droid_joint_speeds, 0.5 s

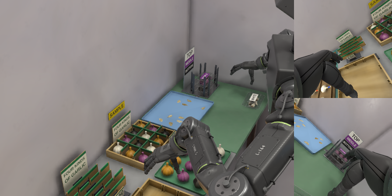R joints -45 25 64 91 91 -49 -55, 186 -639 124, 28 -9 -95, 92 -26 30, 81, tips 13 -15 100, 18 94 102, 3 95 102, -11 95 99, -22 89 85. L joints 56 60 -78 133 30 -78 76, 436 181 198, 0 0 -100, -100 0 0, 81, tips 13 10 103, 18 -89 104, 3 -90 105, -11 -90 102, -24 -88 86. Torso joints 829. Base. Camera 264 1099 1033, 20 -83 -52, -98 -22 -3

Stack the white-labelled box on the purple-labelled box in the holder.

[0.02, -0.27, 0.07, -0.18, 0.21, -0.13, -0.55, 0.00, 0.000, 0.000, 0.000, 0.000, 0.000, 0.000, 0.000, 0.000, 0.000, 0.000, 0.000, 0.000, -0.001, -0.003, 0.002, 0.00, 0.00, 0.00, 0.00, 0.00, 0.00, 0.00, 0.00, 0.000, 0.000, 0.000, 0.000, 0.000, 0.000, 0.000, 0.000, 0.000, 0.000, 0.000, 0.000, 0.000, 0.000, 0.000, 0.000, 0.000, 0.000, 0.000]
